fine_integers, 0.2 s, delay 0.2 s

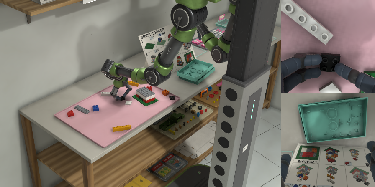R 464 -400 997, 0 0 -100, -9 100 0, 126, tips 0 -75 146, 12 74 147, -12 74 147. L 552 166 791, -1 -2 -100, -25 -97 2, 20, tips 0 19 129, 12 -18 131, -12 -18 131. Base. Camera -833 1528 2034, 57 -63 -53, -74 -68 1
46356,-40004,99718,1396,-31363,42,12610,0,-7487,14558,1151,7366,14673,-1152,7367,14673,55176,16570,79086,31001,-3875,-92,1957,0,1869,12910,1152,-1802,13095,-1151,-1794,13095,0,0,0

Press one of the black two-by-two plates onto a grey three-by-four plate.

46359,-39999,99711,1396,-31350,31,12610,0,-7483,14560,1151,7361,14675,-1152,7361,14675,55207,16596,79043,31003,-3881,-72,0,0,718,12412,1151,-840,12743,-1152,-740,12749,21,-6,-2
